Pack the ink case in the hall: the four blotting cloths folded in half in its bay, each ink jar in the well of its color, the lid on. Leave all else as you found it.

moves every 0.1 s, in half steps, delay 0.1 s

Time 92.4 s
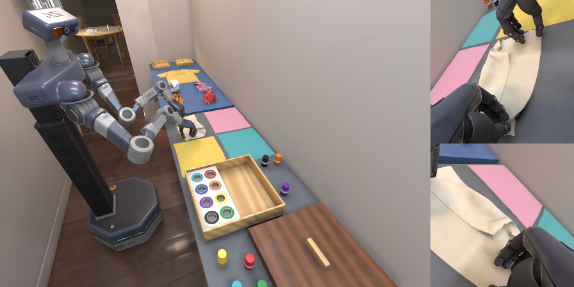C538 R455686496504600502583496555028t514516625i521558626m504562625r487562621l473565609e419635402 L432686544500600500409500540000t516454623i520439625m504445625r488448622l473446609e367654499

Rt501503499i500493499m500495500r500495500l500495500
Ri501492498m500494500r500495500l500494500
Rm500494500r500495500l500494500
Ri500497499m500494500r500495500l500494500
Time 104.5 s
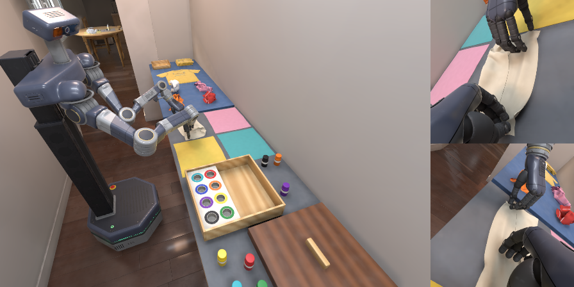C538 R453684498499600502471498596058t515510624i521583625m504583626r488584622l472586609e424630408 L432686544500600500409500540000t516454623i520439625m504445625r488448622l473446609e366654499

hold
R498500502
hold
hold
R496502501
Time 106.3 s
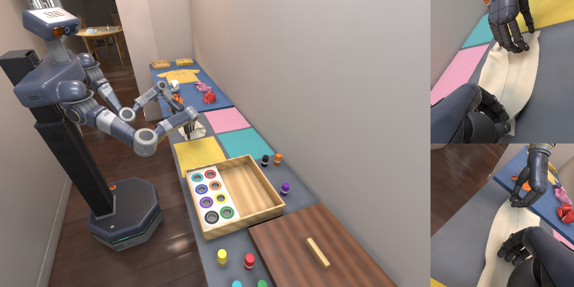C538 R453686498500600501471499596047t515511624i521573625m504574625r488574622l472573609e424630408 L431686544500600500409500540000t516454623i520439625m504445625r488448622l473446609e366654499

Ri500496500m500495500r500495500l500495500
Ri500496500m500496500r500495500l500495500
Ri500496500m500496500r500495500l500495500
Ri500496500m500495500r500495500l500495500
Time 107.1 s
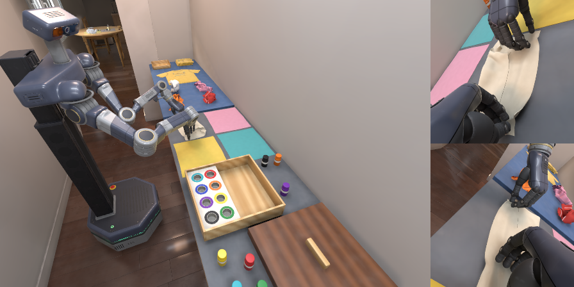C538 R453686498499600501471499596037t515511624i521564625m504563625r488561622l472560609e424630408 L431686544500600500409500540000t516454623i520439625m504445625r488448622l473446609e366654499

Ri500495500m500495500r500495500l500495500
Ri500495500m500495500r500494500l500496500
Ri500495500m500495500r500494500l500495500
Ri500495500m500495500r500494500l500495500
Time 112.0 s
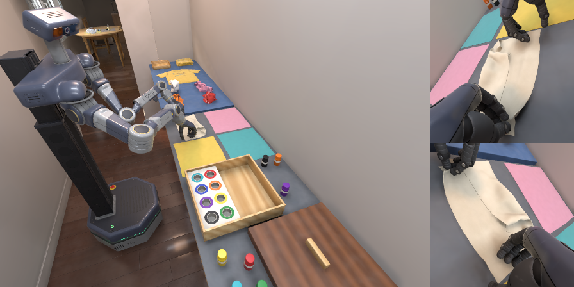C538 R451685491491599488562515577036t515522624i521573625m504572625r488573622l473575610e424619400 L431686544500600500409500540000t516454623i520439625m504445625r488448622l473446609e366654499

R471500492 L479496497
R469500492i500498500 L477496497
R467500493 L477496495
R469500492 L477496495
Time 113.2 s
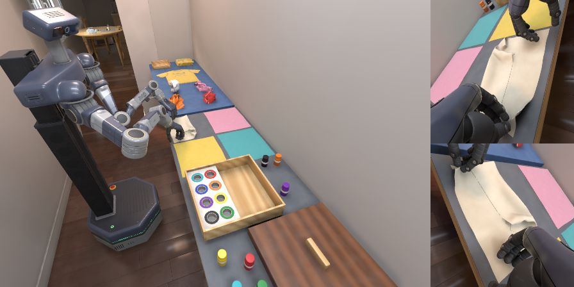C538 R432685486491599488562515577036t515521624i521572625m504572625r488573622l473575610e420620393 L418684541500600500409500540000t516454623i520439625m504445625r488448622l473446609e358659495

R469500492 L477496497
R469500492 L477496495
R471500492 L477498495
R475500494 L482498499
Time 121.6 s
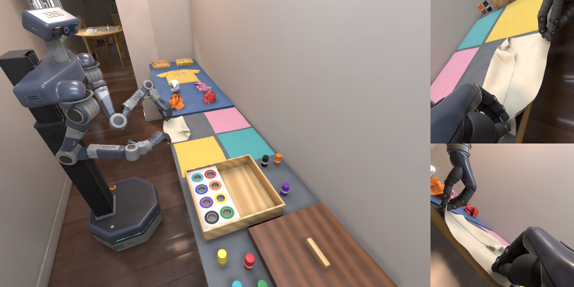C538 R422687486544570555544429555000t512551623i522547625m501551627r488547622l473549610e315667433 L411683540500600500409500540000t516454623i520439625m504445625r488448622l473446609e354660494

hold
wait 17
R497506496m503486493
R497506492t506525486i497484492m503487493r500501500l500501500
R495506495t504504497i499498498m501498496r500507500l500505500
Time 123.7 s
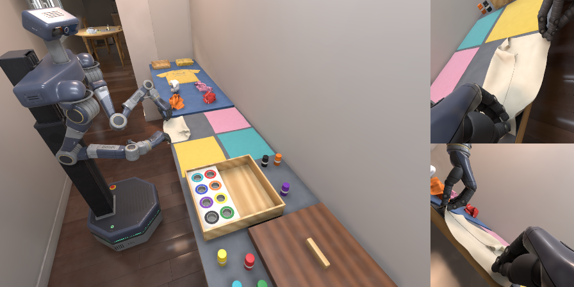C538 R422687485545570555544429555000t513552623i522547624m503552627r488547622l473549610e315666433 L411683540500600500409500540000t516454623i520439625m504445625r488448622l473446609e354660494

R493506497t501494501i499502500m497496497r500504500l499505500
R493506497t501483502i500511501m497504497r501506499l499510500
R495506495t502488502i500507501m499500497r500504500l500505500
R495506495t503481503i500514502m499508497r500508499l500510500
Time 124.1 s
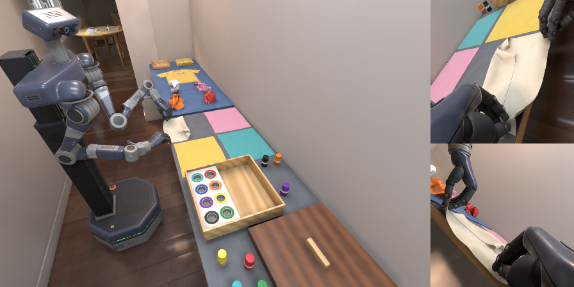C538 R421688484544571555544429555000t512550622i521549624m504556627r488552622l472555609e314666433 L411683540500600500409500540000t516454623i520439625m504445625r488448622l473446609e354660494

R495504495t503492501i499505500m499503498r500505500l500503500
R495504495t501489501i499510500m500511499r500509500l500510500
R495504497t500496500i500504500m501503501r500505501l500503500
R495504497t500489500i500511500m501509501r500510500l501509500
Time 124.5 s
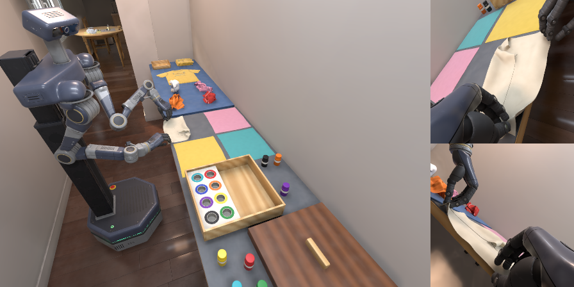C538 R421689483544571555544429555017t515531624i521562625m503565624r488562621l472565610e313665434 L411683540500600500409500540000t516454623i520439625m504445625r488448622l473446609e354660494

R497504496t500490500i500510500m500507501r500511500l500509500
R502502502i500508500r500509500
R509500509
R514500516m500501500
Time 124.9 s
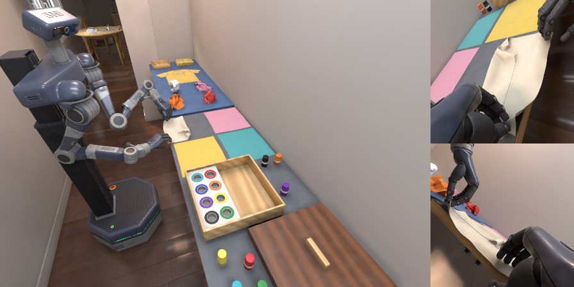C538 R421690483544571555545429555036t515521625i521573625m504573625r488573621l472575610e314666434 L411683540500600500409500540000t516454623i520439625m504445625r488448622l473446609e354660494

R518498516
R518498516
R514496514
R507498507
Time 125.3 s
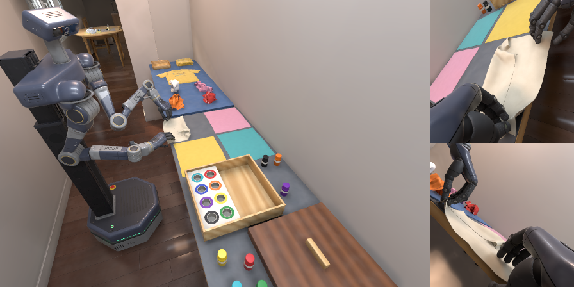C538 R425690487544571555545429555038t515520625i521573625m504573625r488574622l472575610e318669433 L411683540500600500409500540000t516454623i520439625m504445625r488448622l473446609e354660494

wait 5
R498500498
hold
hold
hold
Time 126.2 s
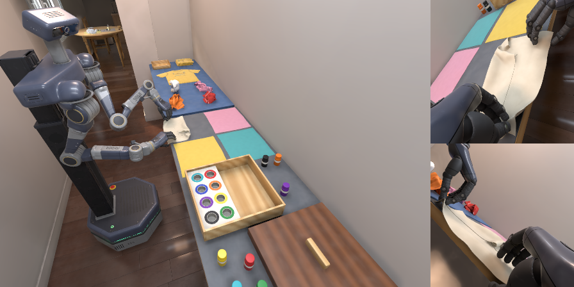C538 R426690487544571555545429555038t515520625i521573625m504573625r488574622l472575610e318669433 L411683540500600500409500540000t516454623i520439625m504445625r488448622l473446609e354660494

R498498498t500503500i500499500m500499500r500497500l500498500
R497496496t501510498i500495499m500498499r500494500l500495500
R495494497t500505500i500495500m500495500r500495500
R495494497t500504500i500496500r500495500l501495500
R495494497i500497501m500496501r500496500l501496500
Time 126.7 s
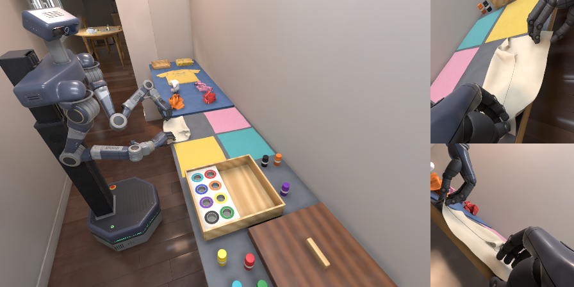C538 R426690486544571555545429555027t515527624i521569625m504570625r488569622l472571610e318669433 L411683540500600500409500540000t516454623i520439625m504445625r488448622l473446609e354660494

R495494497t500503500i500496500m500495500r500495500l500494500
R495496497t500504500i500495500m500495500r500495500
R495496495t500504500i500494500m500494500r500495500l500494500
R495496495t500504500i500495500m500495500r500496500
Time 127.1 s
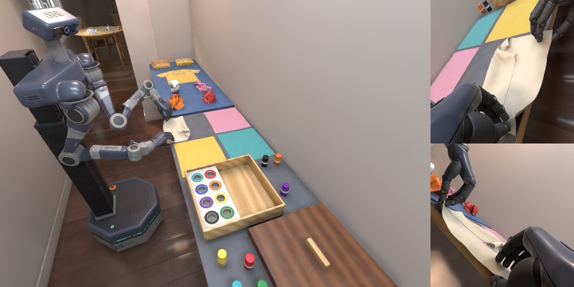C538 R425689485544571555545429555017t515530624i521563626m504563625r488562622l472564610e317668433 L411683540500600500409500540000t516454623i520439625m504445625r488448622l473446609e354660494

R495496497t500504500i500494500m500495500r500495500l500494500
R495498497t500504500i500494500m500494500r500495500l500494500
R495498495t500504500i500494500m500495500r500495500l500494500
R495498497t500504500i500494500m500494500r500495500l500493499
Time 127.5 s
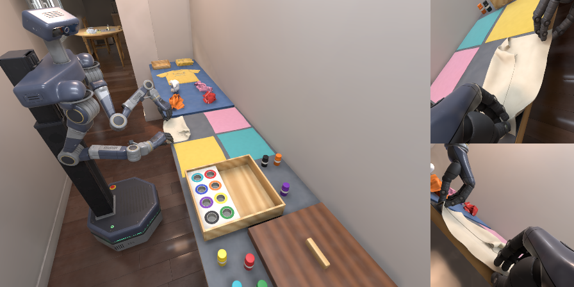C538 R424688485544571555544429555006t515535624i521556626m504556626r488556622l472556610e316668433 L411683540500600500409500540000t516454623i520439625m504445625r488448622l473446609e354660494

Rt500504500i500493499m500494499r500495500l500494499
Rt500504500i500493498m500494499r500495500l501495500
Rt500505500i500493498m500493499r500495500
Rt500506500m500495499r500496500
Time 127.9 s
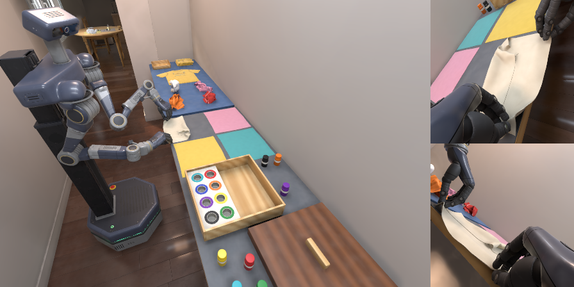C538 R424688485544571555544429555001t515538625i522552626m503554627r488551622l472550609e316668433 L411683540500600500409500540000t516454623i520439625m504445625r488448622l473446609e354660494

Rt500507500i499498500m501498499
Rt500508499
Rt501514495i499491497m501493497
Rt503527487i498483493m501488495
Rt505538478i497476489m501485493
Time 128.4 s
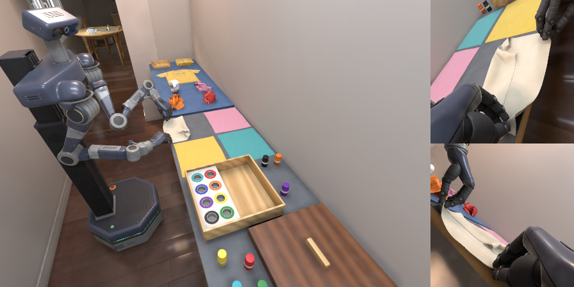C538 R424688484545571555544429555000t515541625i522553626m504553627r487549622l473549610e316668433 L411683540500600500409500540000t516454623i520439625m504445625r488448622l473446609e354660494

Rt505538478i498476488m501485492
Rt506537479
R498500500500500500500
R498500500500500500500
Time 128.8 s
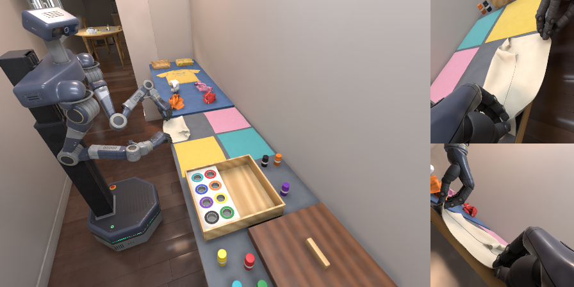C538 R424687485545570555544429555000t514544624i521552626m503552627r488548622l473549610e316667433 L411683540500600500409500540000t516454623i520439625m504445625r488448622l473446609e354660494

hold
hold
hold
hold
R500490498 L498492500
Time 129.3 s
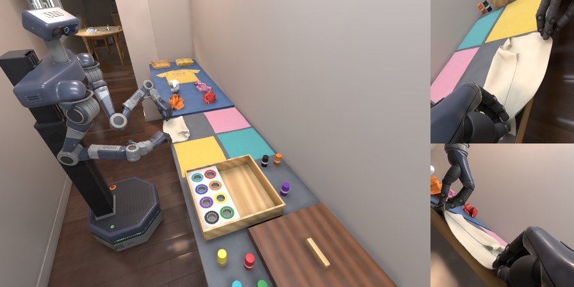C538 R424687485545570556544429555000t514545624i521552626m502551626r488547622l473549610e316667433 L411683540500600500409500540000t516454623i520439625m504445625r488448622l473446609e354660494

R500476500496500503500 L498482500
R505462503493498505500i497477489 L500472500
R509450505489496508500 L502466500
R513452508484494512500 L506466501
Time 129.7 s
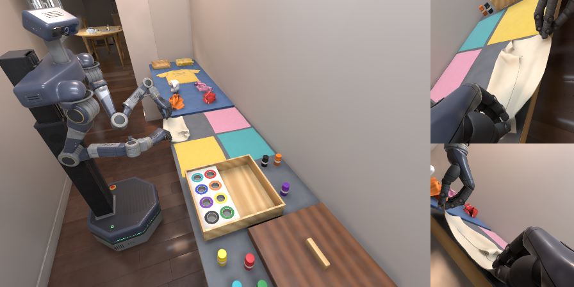C538 R425680485541574553545433559000t514545623i522552626m501551626r488547622l473549610e319669432 L411678540500600500409500540000t516454623i520439625m504445625r488448622l473446609e357659494

R520456509482492515500 L508468503
R523460509482492515500 L509470505
R522462509480490513500 L508470503
R520460509480490513500 L508466503e527478502
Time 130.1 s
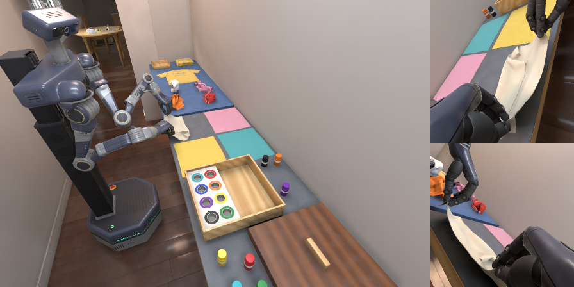C538 R429673487531584545547446569000t514545623i522552626m501551626r488547622l473549610e332675431 L413672541500600500409500540000t516454623i520439625m504445625r488448622l473446609e361657495

R518458510480492513500 L508464503e529476504
R518458510480492513500 L511464505e529478506
R518458510480492513500 L511464505
R518458510479490511500 L511462505
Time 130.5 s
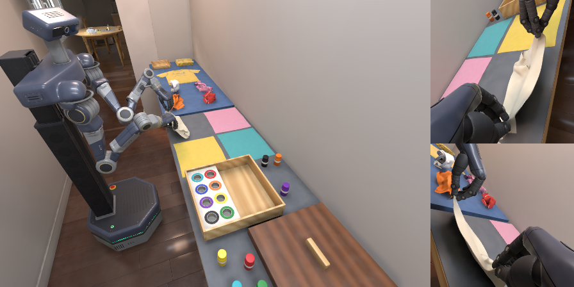C538 R433663488518593531547464581000t514546623i522552626m501551626r488547622l473549610e365679431 L416663541500600500409500540000t516454623i520439625m504445625r488448622l473446609e368651497

R516460510481490511500 L509464505
R511468508483492509500 L507470505
R507478505487496506500 L505478503
R502488502494498503500
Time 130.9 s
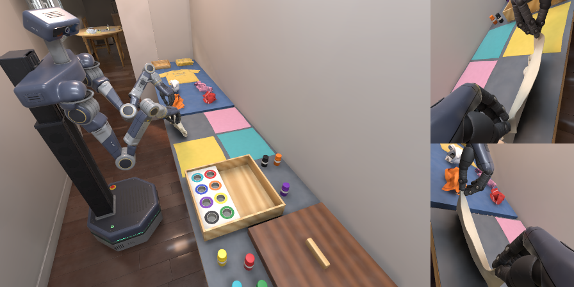C538 R436656490510598519544478587000t514546623i522552626m501551626r488547622l473549610e385675433 L419657542500600500409500540000t516454623i520439625m504445625r488448622l473446609e373647498

L498496500
hold
hold
hold
hold
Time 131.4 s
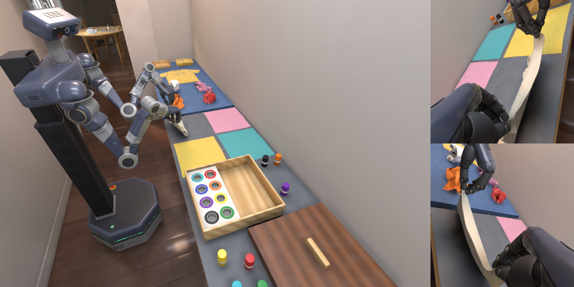C538 R436656490510598519544478587000t514546623i522552626m501551626r488547622l473549610e385674433 L419657542500600500409500540000t516454623i520439625m504445625r488448622l473446609e373647498

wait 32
R498494500 L498494500
R498486500e504484497 L498486500e502484498
R498474500e500472498 L498474500e500470498
R498464500e500462500 L498464500e498462500
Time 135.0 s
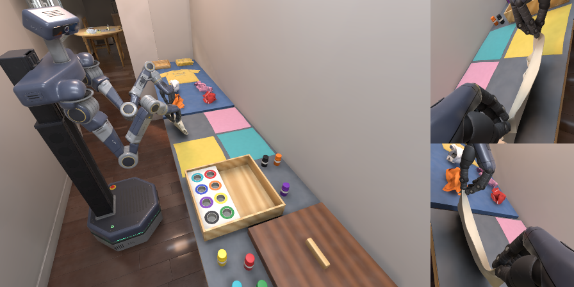C538 R437654490510598519544478587000t514546623i522552626m501551626r488547622l473549610e386673433 L419655542500600500409500540000t516454623i520439625m504445625r488448622l473446609e373645498

R496456501e504458501 L498456500e502460502
R498448500e512454502 L498448500e507454503
R498452500e510456501 L498452500e504456501
R498458500e504458499 L498460500e500460502
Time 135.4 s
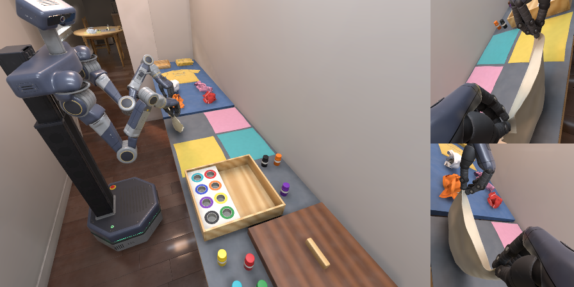C538 R436643490510598519544478587000t514546623i522552626m501551626r488547622l473549610e387662433 L419643542500600500409500540000t516454623i520439625m504445625r488448622l473446609e374634498

R498460500e500460500 L496460501e500460500
R498458500e502458502 L496458501e500460502
R498460500e500460500 L498460500e500460500
R498460500e500460500 L498460500e500460500
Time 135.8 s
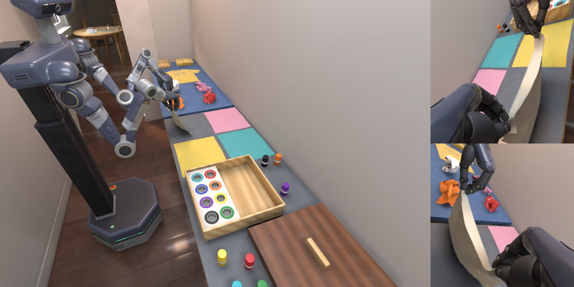C538 R437634490510598519544478587000t514546623i522552626m501551626r488547622l473549610e387653433 L419635542500600500409500540000t516454623i520439625m504445625r488448622l473446609e374625498

R498458500e502458502 L498458500e500458502
R496460501e500458500 L498460500e500460502
R496460501e500460500 L498460500e500460500
R498458498e502460502 L496458501e500460500
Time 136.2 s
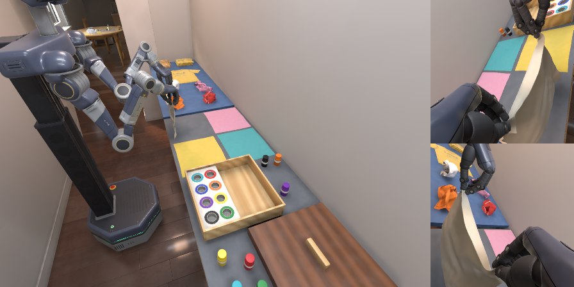C538 R436625490510598519544478587000t514546623i522552626m501551626r488547622l473549610e387644433 L419626542500600500409500540000t516454623i520439625m504445625r488448622l473446609e374616498

R498458500e504458501 L496458501e500460502
R498460500e502460500 L498460500e500460500
R498462500e500460500 L498462500e500462500
R498462500e500460500 L498462500e500462500
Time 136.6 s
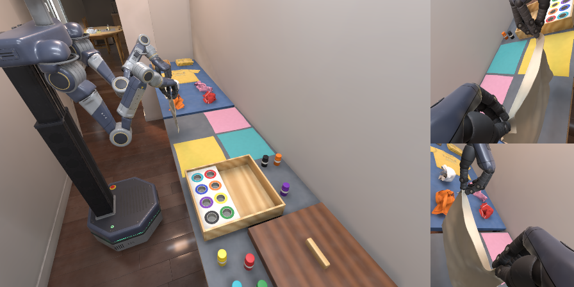C538 R437617490510598519544478587000t514546623i522552626m501551626r488547622l473549610e387638433 L419618542500600500409500540000t516454623i520439625m504445625r488448622l473446609e374610498

R496460501e500460500 L496462501e500460500
R496460501e502458500 L496460501e500460500
R496464501e498460500 L498462500e498462500
R498472500e490464499 L498470500e496466501
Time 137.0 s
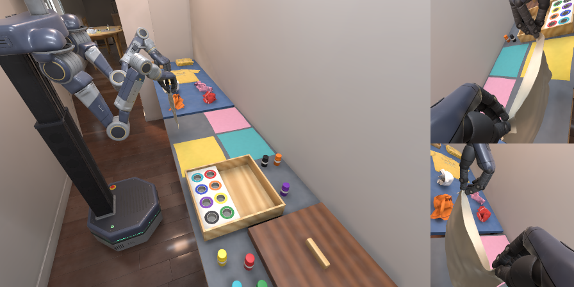C538 R436608490510598519544478587000t514546623i522552626m501551626r488547622l473549610e387627433 L419609542500600500409500540000t516454623i520439625m504445625r488448622l473446609e374599498

R498482500e492476499 L498482500e496478501
hold
hold
hold
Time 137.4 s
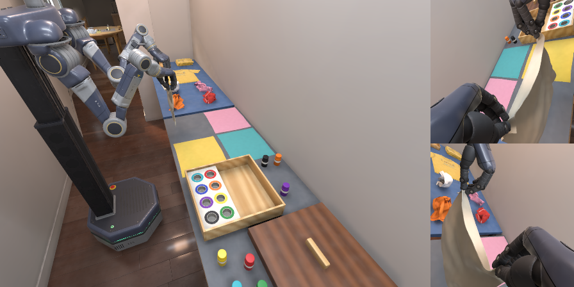C538 R436606490510598519544478587000t514546623i522552626m501551626r488547622l473549610e385624433 L419607542500600500409500540000t516454623i520439625m504445625r488448622l473446609e373597498

hold
L496498501
hold
hold
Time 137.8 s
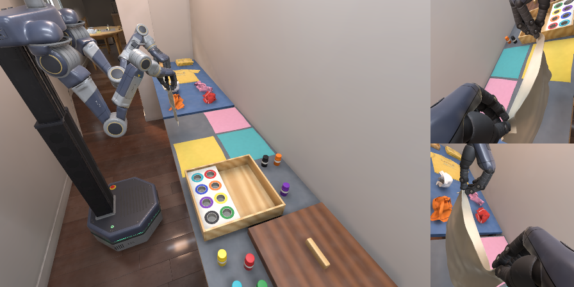C538 R437606490510598519544478587000t514546623i522552626m501551626r488547622l473549610e385624433 L419607542500600500409500540000t516454623i520439625m504445625r488448622l473446609e373596498

hold
B501496500
B502490500
B503483500
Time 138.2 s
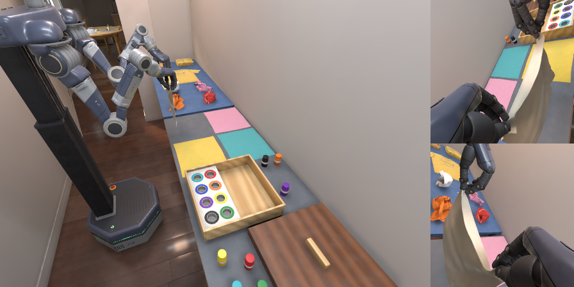C538 R437606489510598519544478587000t514546623i522552626m501551626r488547622l473549610e386624432 L419607542500600499409500540000t516454623i520439625m504445625r488448622l473446609e373597498

B504477500
B505471500
B506465500
B507460500
